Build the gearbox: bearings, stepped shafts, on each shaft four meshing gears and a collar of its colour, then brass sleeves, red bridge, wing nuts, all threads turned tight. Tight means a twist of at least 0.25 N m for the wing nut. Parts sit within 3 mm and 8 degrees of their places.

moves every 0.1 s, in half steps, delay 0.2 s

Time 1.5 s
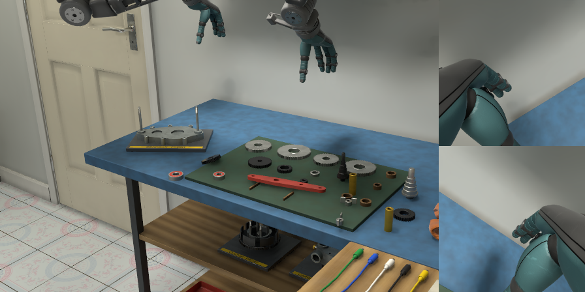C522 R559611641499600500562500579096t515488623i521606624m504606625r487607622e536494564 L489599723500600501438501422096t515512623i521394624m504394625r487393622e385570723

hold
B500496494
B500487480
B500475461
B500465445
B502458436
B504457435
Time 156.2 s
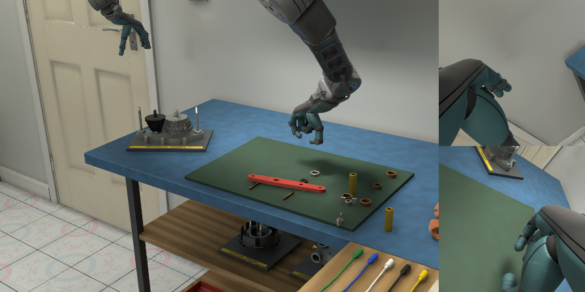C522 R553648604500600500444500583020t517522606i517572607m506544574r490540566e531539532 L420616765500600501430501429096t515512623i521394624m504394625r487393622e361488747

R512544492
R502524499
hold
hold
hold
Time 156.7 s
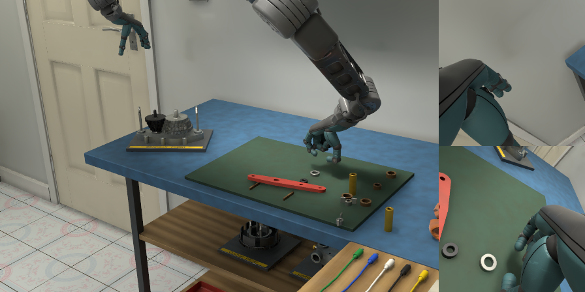C522 R560658600499600500439499579020t517522606i517572607m506544574r490540566e531548540 L420616765500600501430501429096t515512623i521394624m504394625r487393622e361488747

R485516492
R473532486499498498500
R472540487
R484534494
R495530498
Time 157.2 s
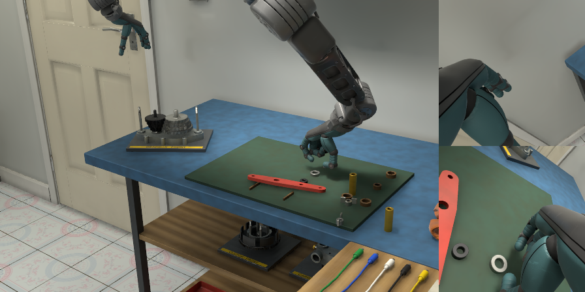C522 R557662598500600500438500579020t517522606i517572607m506544574r490540566e529549540 L420616765500600501430501429096t515512623i521394624m504394625r487393622e361488747

R496528497
R497518499
R500508500
hold
Ri500500501
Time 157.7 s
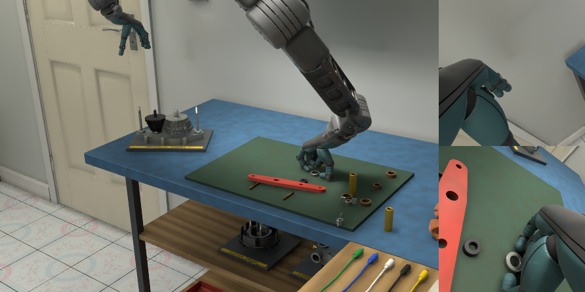C522 R555668597500600500438500579020t517522606i517572607m506544574r490540566e527553543 L420616765500600501430501429096t515512623i521394624m504394625r487393622e361488747

Rt500499500
Rt501505500i501496501
Ri500496501
Rt500504500i500496501
Rt500502500i500495500
hold
Rt500497500i501495500
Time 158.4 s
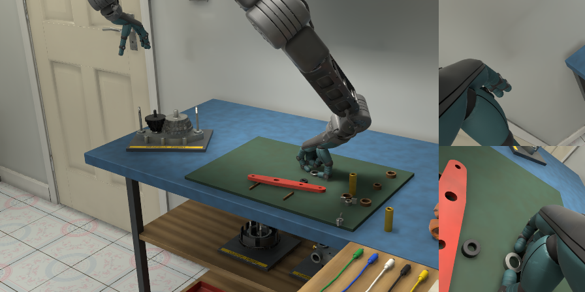C522 R555668598500600500438500579015t517526606i517570607m506544574r490540566e527554543 L420616765500600501430501429096t515512623i521394624m504394625r487393622e361488747

Ri500496500
Ri500496500
Ri500496501
Ri501496501
Ri501496500
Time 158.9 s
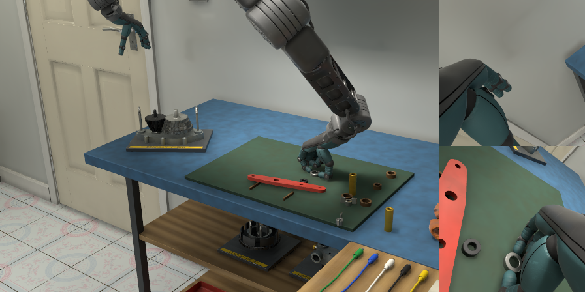C522 R555668598500600500438500579014t517525606i518565607m506543574r490540566e527554544 L420616765500600501430501429096t515512623i521394624m504394625r487393622e361488747

Ri501495500
Ri500495500
Ri500498500
Rt500503499i500499499r500500499
Rt500505499i500497499m500500497r500500497
Rt500505499
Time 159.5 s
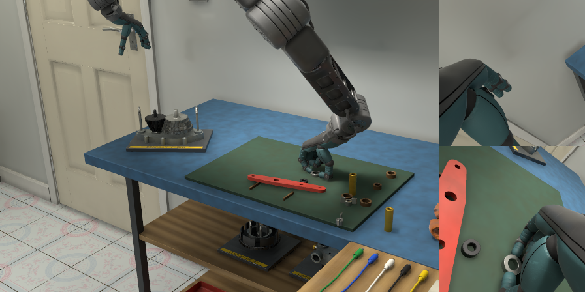C522 R555668598500600500438500579013t517524606i518561608m506543574r490540566e527554543 L420616765500600501430501429096t515512623i521394624m504394625r487393622e361488747

Ri501495499m500500497r500500497
Rt500503499m500500497r500500497
Rm500500497
Rm500500497r500500497
R499498498m500500497r500500497
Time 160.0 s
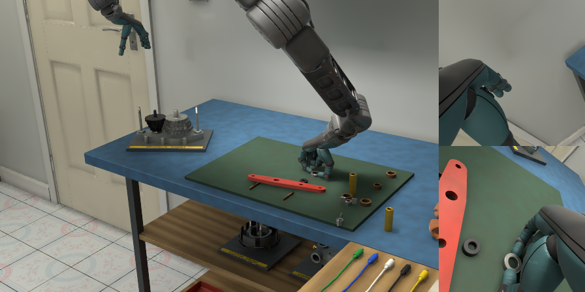C522 R555668597500600500438500579010t518527607i518562608m506544570r490541562e527553543 L420616765500600501430501429096t515512623i521394624m504394625r487393622e361488747

R499472498500502500500e509474478
R493442503500504500500m500500497r500501497
R475420521500512500500
R443420543498518501500
R415434564500522500500m500501498r500501499
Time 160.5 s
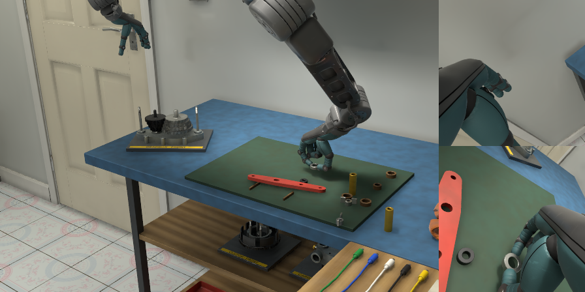C522 R555660598501600500440501580010t518527607i518562608m506544565r490541557e529549539 L420616765500600501430501429096t515512623i521394624m504394625r487393622e361488747

R404450577501522502500
R398464579501522502500
R398468579501524502500e508494503
R402470578500524500500e504504509
R403470575500522500500e492522511
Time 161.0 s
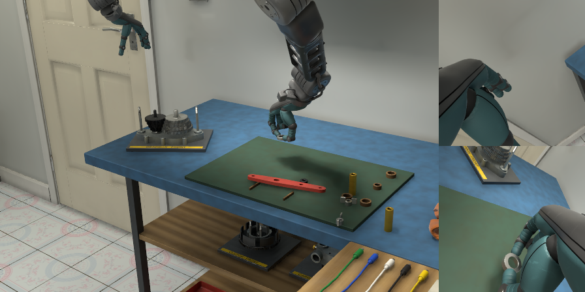C522 R533647615500600499456501590011t518527607i518562608m506545563r490542556e529539530 L420616765500600501430501429096t515512623i521394624m504394625r487393622e361488747

R402472578501522502500e471546509
R398472579501522502500
R399470581502524499500
R399468581502526499500
R400470578502526499500
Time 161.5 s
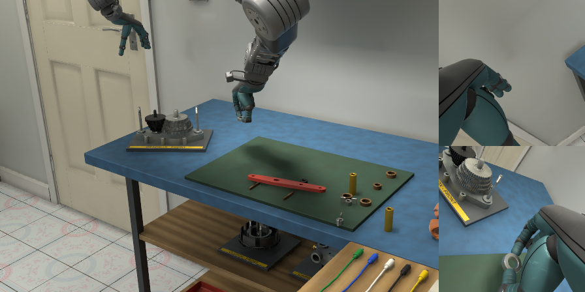C522 R510640632499600500472500596011t518527607i518562608m506545563r490542556e525547532 L420616765500600501430501429096t515512623i521394624m504394625r487393622e361488747

R401468580500524500500
R399470581499524498500
R397470582499522498500
R396478580502522499500
R398490579502522499500
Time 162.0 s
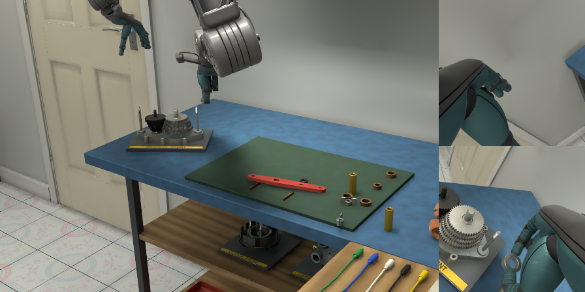C522 R482631655499600500495500600011t518528607i518562608m506545563r490542556e504567541 L420616765500600501430501429096t515512623i521394624m504394625r487393622e361488747

R419522563500520500500
R445554542500516500500
R475570518500510500500
R491564504502504499500
R500540500
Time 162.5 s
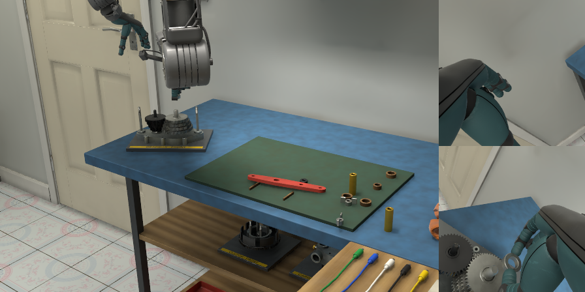C522 R463634670499600501510500599011t518528607i518562608m506545563r490542556e480579557 L420616765500600501430501429096t515512623i521394624m504394625r487393622e361488747

R502518499
R500502500500500500500
hold
hold
R500500500502500499500
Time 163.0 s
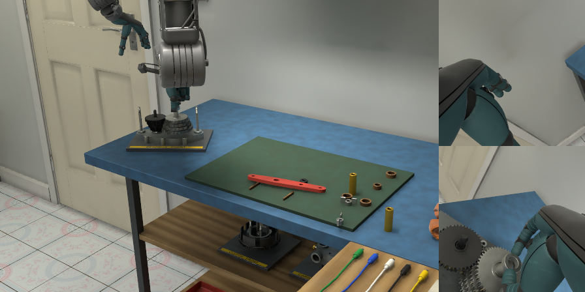C522 R462643671499600501512499599011t518528607i518562608m506545563r490542556e477579558 L420616765500600501430501429096t515512623i521394624m504394625r487393622e361488747

R501500502504502498500
R500506500504502498500
R498512501
R500518500t499501499i501494497r500501500
R501522502
R500522500
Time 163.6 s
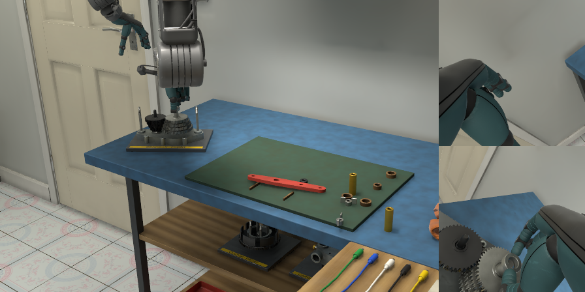C522 R461644671500600503513497599011t518528607i518562608m506545563r490542556e476579558 L420616765500600501430501429096t515512623i521394624m504394625r487393622e361488747

R500520500
R500512500
hold
hold
hold
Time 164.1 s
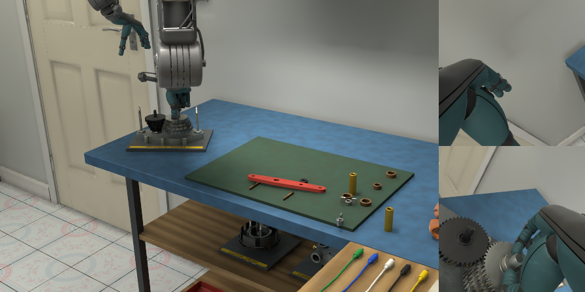C522 R461649671500600503513497599011t517527607i518562608m506545563r490543556e476579559 L420616765500600501430501429096t515512623i521394624m504394625r487393622e361488747

Ri500497498
Rt500501500i500499500
Rt500498500i500502500
Rt500495500i500504500
Rt499491500i499511499m500499503r500499502
Rm500500506r500498506
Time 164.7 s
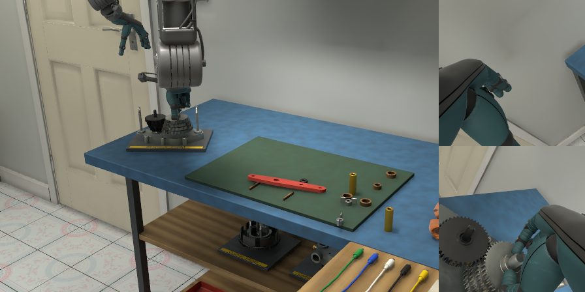C522 R461649671500600503513497599013t517526607i518564609m506545563r490543556e476579559 L420616765500600501430501429096t515512623i521394624m504394625r487393622e361488747

Rt500498500i499506500m500500506r500497507
Rm500500506r500498506
Rt500502499m500499505r500499504
Rm500499504r500500503
R500484500m500500503
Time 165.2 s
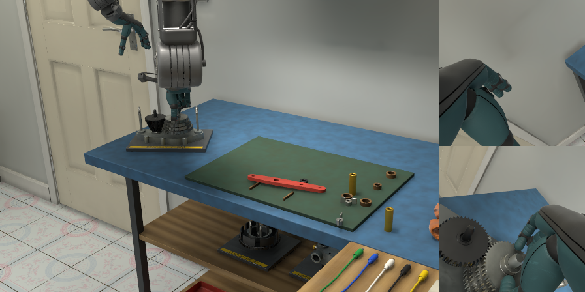C522 R461649671500600503513497599024t517520607i517573608m506544571r490540563e476579559 L420616765500600501430501429096t515512623i521394624m504394625r487393622e361488747

R500454500
R500426500500502500500e505496487
R501410497500508500500e498496486
R518416478500522500500
R549436446499540498500
